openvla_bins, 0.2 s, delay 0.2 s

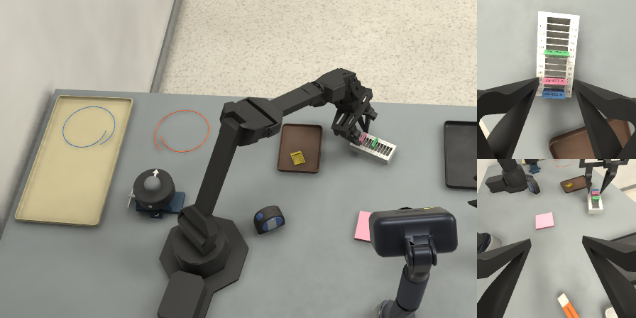R 516 69 1415, -68 18 71, 37 -75 54, 66. L 313 -59 1685, 31 64 70, -52 73 -44, 44. Camera 1449, -11 -54 -83

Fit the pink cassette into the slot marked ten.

128 128 128 128 128 128 255 120 117 100 122 145 122 172
